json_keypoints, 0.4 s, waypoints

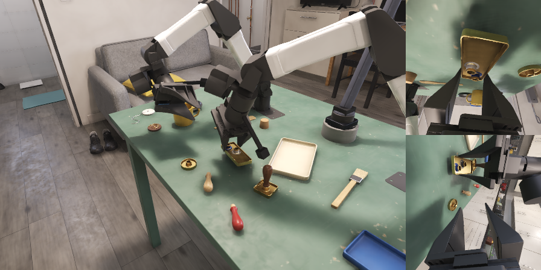R 406 -203 119, 4 92 -38, -22 38 90, 45. L 350 -91 35, -5 -50 -87, 98 -18 5, 45. Camera 713 426 450, -40 -76 -51, -87 49 -5
{"right": {"points": [401.1, -313.5, 164.8, 413.4, -215.3, 89.6, 398.8, -190.4, 147.8]}, "left": {"points": [355.6, -31.2, 139.5, 381.5, -96.6, 37.1, 318.0, -84.8, 33.9]}}

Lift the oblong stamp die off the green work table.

{"right": {"points": [380.0, -228.6, 166.0, 365.9, -130.8, 90.6, 345.3, -110.5, 148.8]}, "left": {"points": [305.1, 19.4, 160.3, 309.4, -49.9, 58.7, 264.7, -19.5, 50.8]}}
